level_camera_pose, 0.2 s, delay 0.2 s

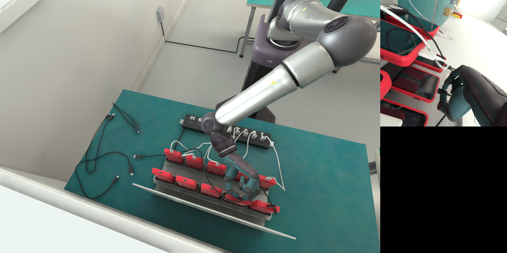R 114 549 35, -21 31 -93, 97 -8 -25, 2, tips 16 34 106, 18 57 109, 6 45 63, -10 43 56, -22 41 51. Base. Camera 754, -5 89 45, 100 6 0
R529637259479531407597492475002t500500500i500500500m500500500r500500500l500500500 B500500500

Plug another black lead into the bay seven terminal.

R529639260486521403598492484000t505518489i505480483
